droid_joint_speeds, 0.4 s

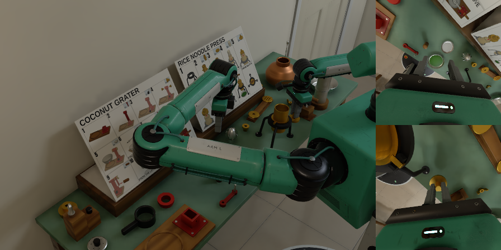R joints 83 51 -90 120 -97 87 -6, 491 -208 83, 1 1 -100, 97 -25 1, 15. L joints 101 50 -88 120 -80 95 -64, 484 201 221, 1 0 -100, 71 -71 1, 53. Torso joints 542. Base. Camera -373 916 1111, 64 -44 -63, -56 -83 0

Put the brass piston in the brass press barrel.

[0.34, -0.17, 0.21, -0.01, 0.42, 0.30, 0.16, 0.93, 0.00, 0.00, 0.00, 0.00, 0.00, 0.00, 0.00, 0.51, -0.002, 0.000, 0.000, 0.000]
